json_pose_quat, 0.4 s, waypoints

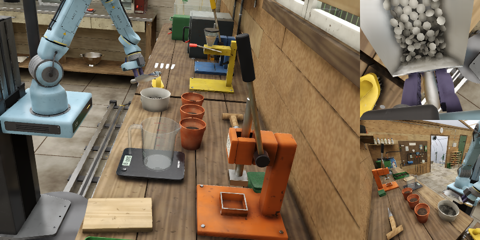R 428 191 116, 36 -35 -86, -69 -72 0, 17. Camera 628 -1308 668, 0 89 -45, 100 4 7
{"arm": {"position": [0.428, 0.191, 0.116], "rotation": [0.100, 0.896, -0.361, 0.241], "gripper": 0.017}}

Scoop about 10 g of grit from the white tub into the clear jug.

{"arm": {"position": [0.431, 0.087, 0.153], "rotation": [0.084, 0.910, -0.340, 0.221], "gripper": 0.000}}
